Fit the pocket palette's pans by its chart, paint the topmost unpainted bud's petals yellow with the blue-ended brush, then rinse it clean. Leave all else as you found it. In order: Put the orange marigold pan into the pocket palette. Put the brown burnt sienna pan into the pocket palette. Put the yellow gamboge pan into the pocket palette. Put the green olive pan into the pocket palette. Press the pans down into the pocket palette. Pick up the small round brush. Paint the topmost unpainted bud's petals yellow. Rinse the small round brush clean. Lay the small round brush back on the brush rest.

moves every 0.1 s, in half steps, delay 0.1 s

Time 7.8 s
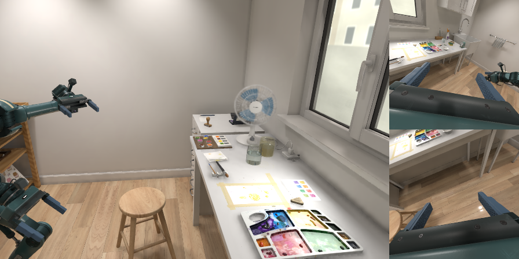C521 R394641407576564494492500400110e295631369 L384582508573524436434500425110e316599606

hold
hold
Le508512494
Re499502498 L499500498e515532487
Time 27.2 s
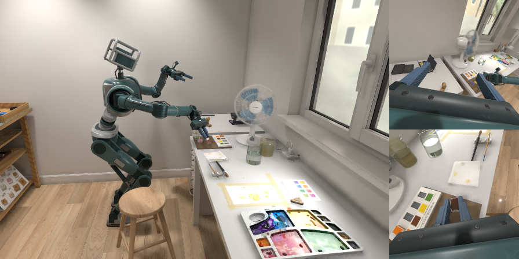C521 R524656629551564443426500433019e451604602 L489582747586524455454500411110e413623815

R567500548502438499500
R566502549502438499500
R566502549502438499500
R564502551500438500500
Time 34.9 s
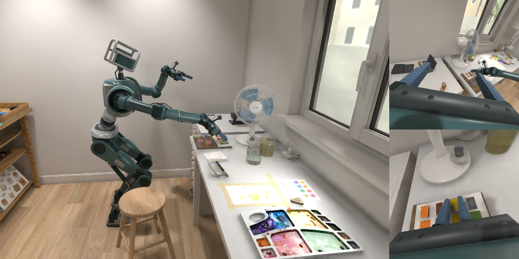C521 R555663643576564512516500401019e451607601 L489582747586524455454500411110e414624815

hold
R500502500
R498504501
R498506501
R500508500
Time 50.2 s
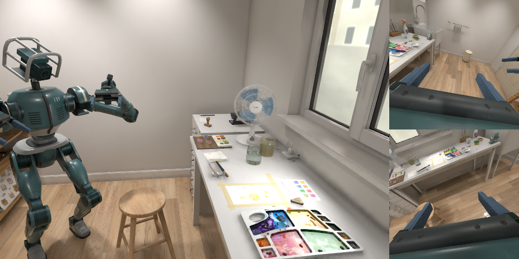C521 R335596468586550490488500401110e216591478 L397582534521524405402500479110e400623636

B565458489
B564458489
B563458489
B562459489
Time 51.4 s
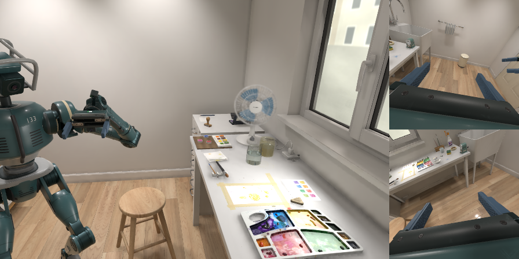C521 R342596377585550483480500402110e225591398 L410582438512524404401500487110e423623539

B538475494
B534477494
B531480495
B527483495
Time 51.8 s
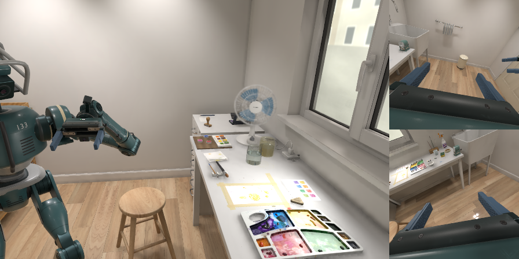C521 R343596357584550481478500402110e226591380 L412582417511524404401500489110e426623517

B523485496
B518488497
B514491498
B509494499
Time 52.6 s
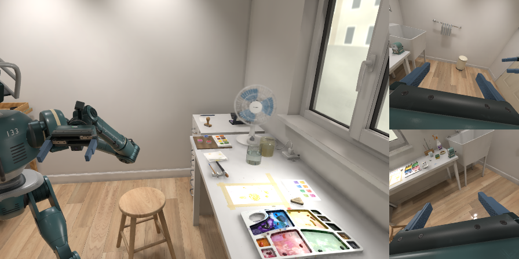C521 R343596343584550480476500403110e227591367 L413582401509524403400500491110e429623501

hold
hold
B502501502
B507502506
B515504512
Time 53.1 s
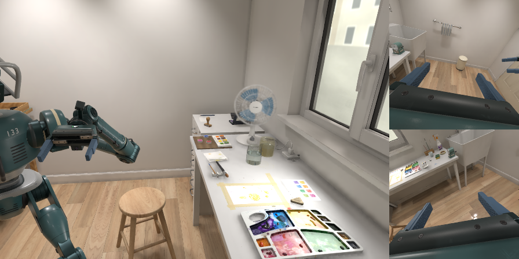C521 R345596343584550480477500403110e229591366 L414581401510524403401500490110e430623502

B523506517
B530509523
B536511528
B543513534
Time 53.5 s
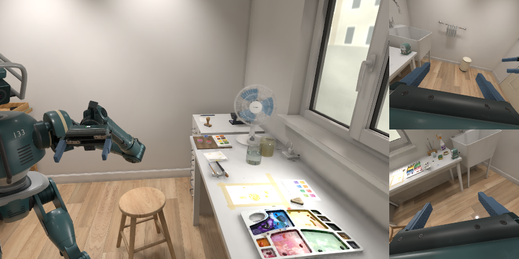C521 R360596339585550485482500402110e240591359 L426581402515524404401500485110e435623502

B548514538
B554516543
B558518546
B562520549
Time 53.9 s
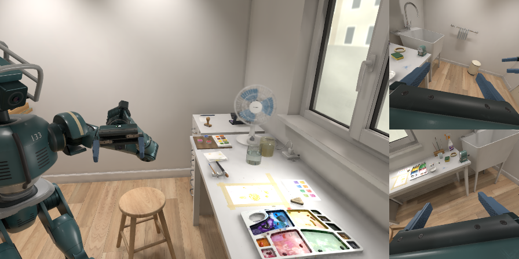C521 R395596336586550494494500400110e271591342 L453581405526524406404500474110e449623506

B565521551
B568522554
B569522556
B570523557
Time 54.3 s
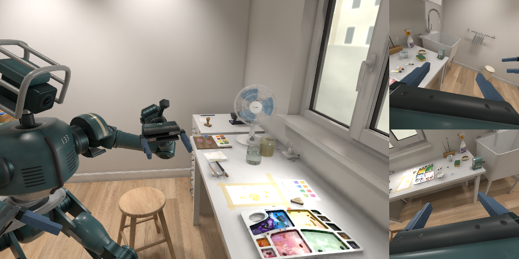C521 R441596337586550508509500400110e316591325 L488582415539524411409500459110e468623513

B571523557
B571523556
B572523556
B570522555
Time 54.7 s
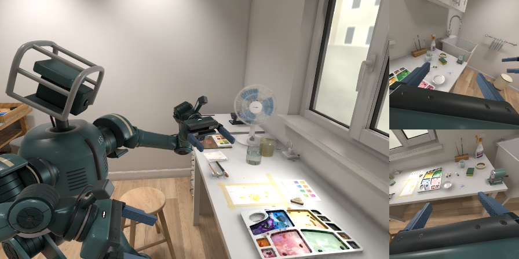C521 R489596346584550522525500403110e368591314 L523582431554524419417500445110e488623525

B567521553
B564521551
B560519548
B555517544
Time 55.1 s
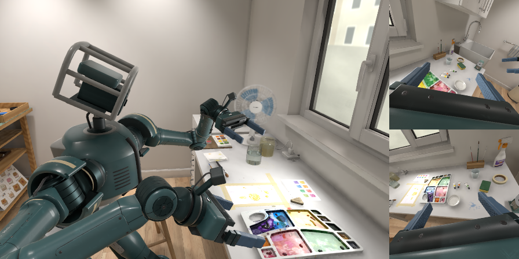C521 R533596362579550534539500408110e419591311 L553582450565524428426500433110e504623538

B551516541
B545514536
B539512531
B533509526
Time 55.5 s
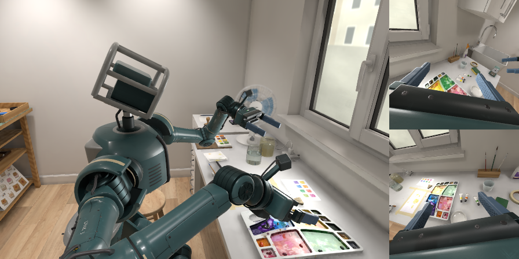C521 R565596380575550544550500414110e465591316 L575582470573524437435500424110e517623553

B526507520
B518505515
B511503509
hold
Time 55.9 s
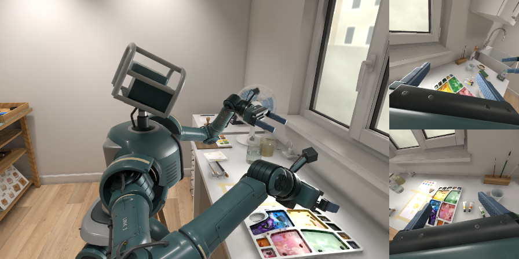C521 R577596387573550547554500416110e478591319 L582582477576524440438500421110e520623557

hold
hold
hold
hold
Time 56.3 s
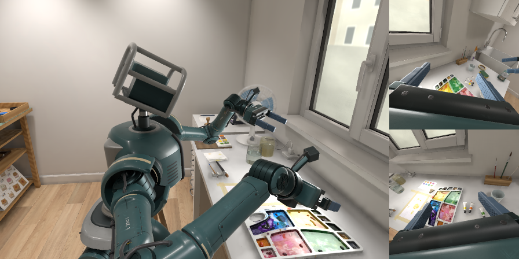C521 R577596387573550547554500416110e479591319 L582582478576524440438500421110e520623558

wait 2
L500502500
L501512502500500507500
L500530507500498514500e488490518
L500548514501496526500e482480527
L500568524501494536500e473476535
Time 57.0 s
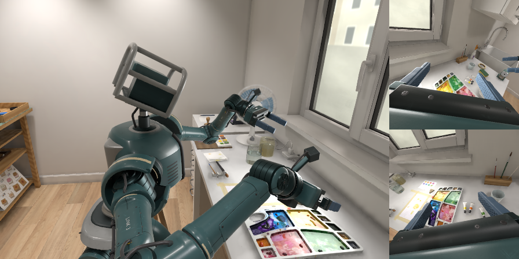C521 R577596387573550547554500416110e479591319 L583584478575528441439497421110e520623559

L498586536500488546500e466472543
L494602551497482556500e455466551
L486610568494474565500e445460555
L474618586491466572500e437458553
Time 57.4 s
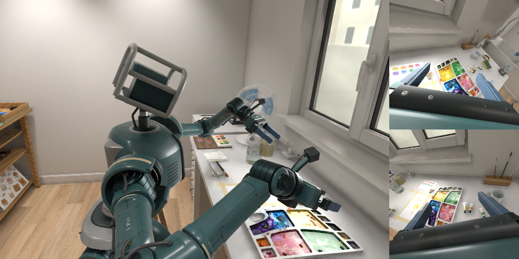C521 R577596387573550547554500416110e479591319 L582601485568550446449479417110e513617568

L461618602487458577500e425458554
L447616614482448580500e414458552
L434606623479438582500e410458545
L420596623475432583500e405460539
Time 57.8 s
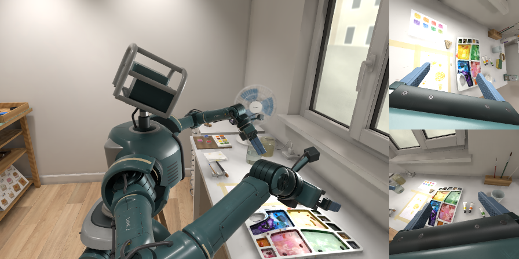C521 R577596387573550547554500416110e480592319 L574626505547577456494453412110e497608579

L413582616471428578500e401468529
L405568609469422575500
L402556597468422570500
Re502500499 L406542582468426566500e405482507
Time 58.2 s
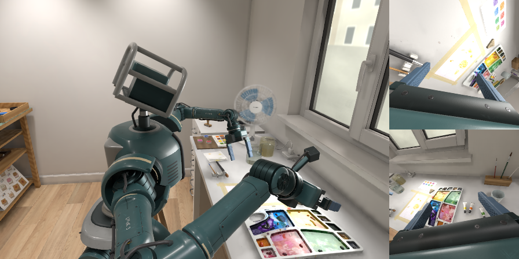C521 R577596387573550547554500416110e479591319 L556643529522587456563453438110e476601585

L415530566467430557500e415490500
L424522552466436550500e420494497
L434518541471446542500e432492493
L448512531475456534500e447498493
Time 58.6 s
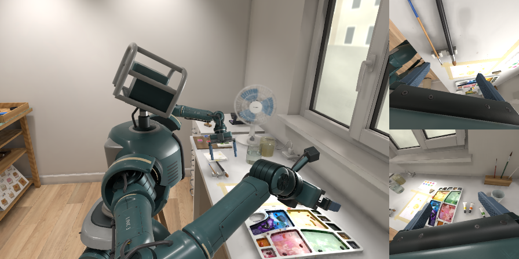C521 R577596387573550547555500416110e479591319 L538651544511582443597479490110e457598585

L462508522481466525500e457502493
L475504513487478516500
L487502506493488507500
hold
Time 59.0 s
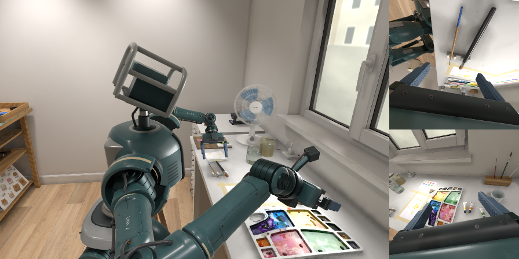C521 R577596387573550547555500416110e479591319 L529652549513575435598499517110e448597584

hold
hold
L498508497500502500460
L494518495500502500460
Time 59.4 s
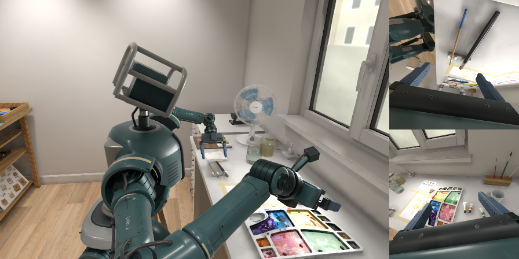C521 R577596387573550547554500416110e479591319 L529652549513574434598500519110e447597584

L493524493500500500460
L495524493502500499460
L495524493503500501460
L495522493501500502460
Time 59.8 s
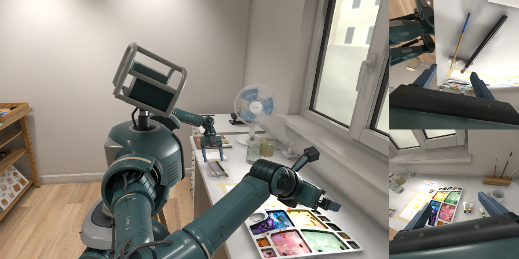C521 R577596387573550547554500416110e479591319 L528657547513574434598500519075e447597584

L495522493500500500461
L495522493
L497516495
L498510497
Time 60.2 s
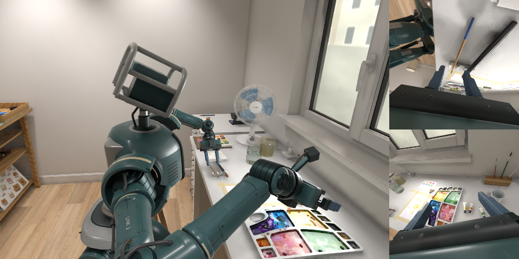C521 R577596387573550547554500416110e479591319 L527662546513575435598500519039e448597584

hold
hold
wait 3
L500512500
L501524502
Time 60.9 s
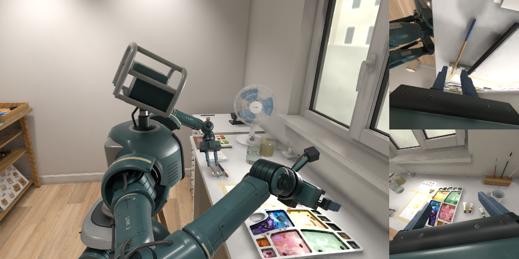C521 R577596387573550547554500416110e479591319 L526663546513575435598500519032e448597584

L501530502
L501526502
L503520501
L503514501
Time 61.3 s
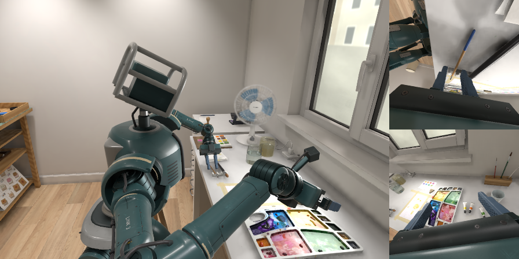C521 R577596387573550547554500416110e479591319 L527668546512574434598500519032e450597584

L500508500
hold
hold
L500500500500498500468
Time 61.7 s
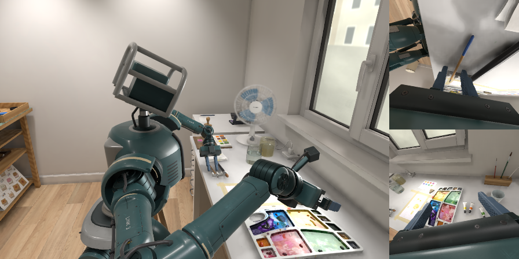C521 R577596387573550547554500416110e479591319 L527670546513574434598500519032e451597584

hold
hold
hold
hold
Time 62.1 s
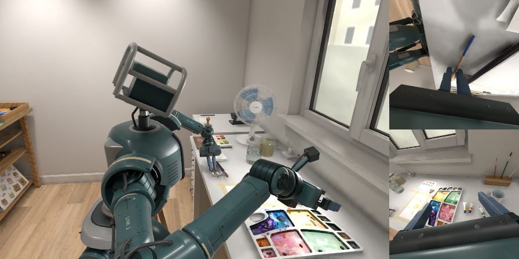C521 R577596387573550547554500416110e479591319 L527670546513574434598500519009e451597584

hold
hold
hold
hold
hold
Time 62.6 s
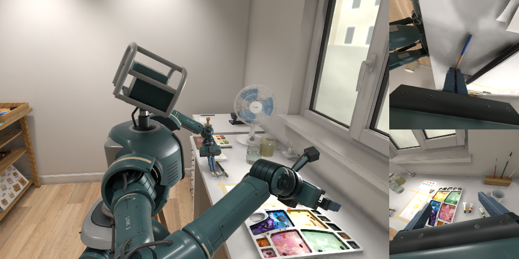C521 R577596387573550547554500416110e479591319 L527670546513574434598500519004e451597584

L500472500
L503440501502502499500e478502496
L508418502504504492500
L519410506509508484500
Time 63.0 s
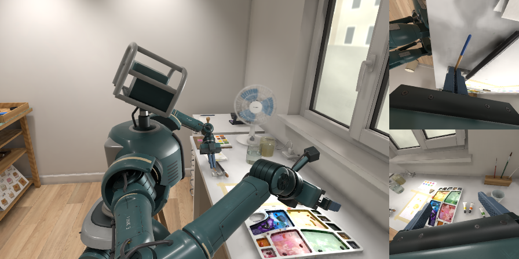C521 R577596387573550547554500416110e479591319 L527664546513575435598499519004e448597584

L529404514515512473500
L542402519521518464500
L553402524528522456500e507514503
L561408526533524453500
